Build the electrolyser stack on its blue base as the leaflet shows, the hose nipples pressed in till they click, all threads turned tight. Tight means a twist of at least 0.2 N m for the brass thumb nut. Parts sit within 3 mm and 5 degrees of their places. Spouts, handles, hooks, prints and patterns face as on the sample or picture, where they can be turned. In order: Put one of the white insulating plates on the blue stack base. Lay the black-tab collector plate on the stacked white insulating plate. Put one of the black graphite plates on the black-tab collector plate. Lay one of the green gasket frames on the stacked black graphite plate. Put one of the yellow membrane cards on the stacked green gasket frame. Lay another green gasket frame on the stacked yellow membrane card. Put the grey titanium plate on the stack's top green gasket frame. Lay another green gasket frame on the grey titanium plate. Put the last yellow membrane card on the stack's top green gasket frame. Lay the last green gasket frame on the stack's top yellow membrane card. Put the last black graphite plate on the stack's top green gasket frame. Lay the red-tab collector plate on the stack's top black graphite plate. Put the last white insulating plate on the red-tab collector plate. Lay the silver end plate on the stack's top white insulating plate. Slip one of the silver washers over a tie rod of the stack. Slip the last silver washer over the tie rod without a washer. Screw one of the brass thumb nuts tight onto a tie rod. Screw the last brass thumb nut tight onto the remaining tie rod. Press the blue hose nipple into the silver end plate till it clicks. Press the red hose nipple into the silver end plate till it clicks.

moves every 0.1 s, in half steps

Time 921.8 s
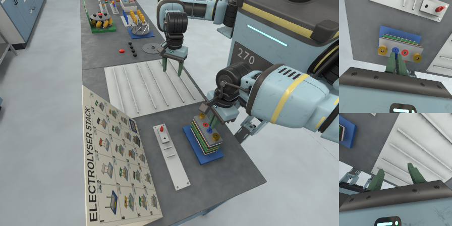C550 R509613405500600499409500540065e500567481 L546620334500600501465499594006e599549279

L499510502
L499510502
L500510500
L500510500
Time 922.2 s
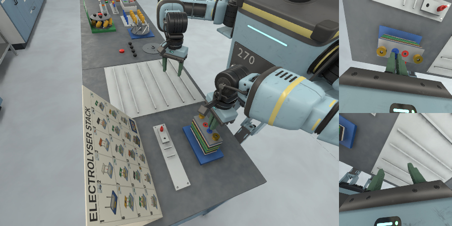C550 R509613405500600499409500540065e500567481 L546622334500600501465499594006e599550279

L500510500
hold
hold
hold
L500502500
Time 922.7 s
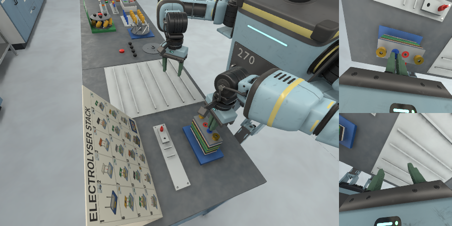C550 R509613405500600499409500540065e500567481 L546623334500600501465499594006e598551279

L500506500
L500510500
L500514500
L500520500
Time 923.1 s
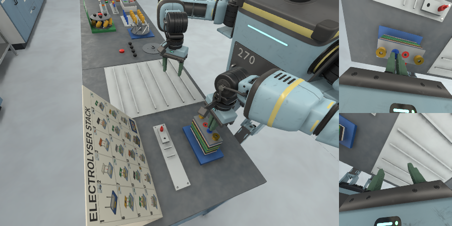C550 R510613405500600499409500540065e500567481 L546623334500600500465499594006e598551279

L500524500
L500530500
L500534500
L500538500
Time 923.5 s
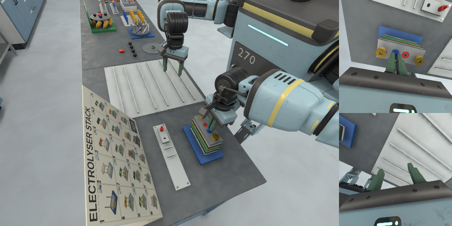C550 R510613405500600499409500540065e500567481 L546624334499600500465500594006e598551279

L500542500
R497502498 L497502498500500500500
L498502499501500498500
hold
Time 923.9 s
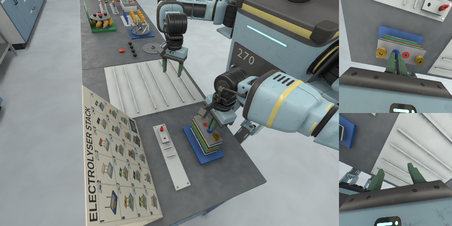C550 R509614404500600499409500540065e499567481 L546624334500600501465499594006e598552279

hold
L497502501
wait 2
L499500502
L499496502
